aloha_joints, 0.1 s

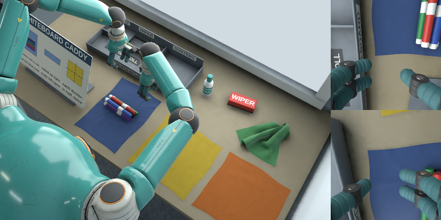R joints 104 23 -70 67 81 -91 -116, 553 36 80, 0 -1 -100, -100 -1 0, 34, tips 0 -26 145, 12 25 147, -12 24 147. L joints 143 53 -135 90 -49 57 -141, 553 190 150, 0 0 -100, -100 0 0, 35, tips 0 27 145, 12 -25 146, -12 -25 146. Torso joints 410. Base. Camera -84 -482 1264, 43 30 -85, 61 -79 3
[2.502, 0.922, -2.355, 1.569, -0.863, 0.988, -2.462, 0.27, 0.000, 0.027, 0.145, 0.012, -0.025, 0.146, -0.012, -0.025, 0.146, 1.817, 0.410, -1.219, 1.161, 1.420, -1.580, -2.025, 0.27, 0.000, -0.026, 0.145, 0.012, 0.025, 0.147, -0.012, 0.024, 0.147, 0.410, 0.000, 0.000, 0.000]

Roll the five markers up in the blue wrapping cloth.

[2.493, 0.919, -2.354, 1.568, -0.868, 0.982, -2.459, 0.27, 0.000, 0.027, 0.145, 0.012, -0.025, 0.146, -0.012, -0.025, 0.146, 1.812, 0.410, -1.221, 1.161, 1.416, -1.576, -2.026, 0.27, 0.000, -0.026, 0.146, 0.012, 0.025, 0.147, -0.012, 0.025, 0.147, 0.410, 0.000, 0.000, 0.000]
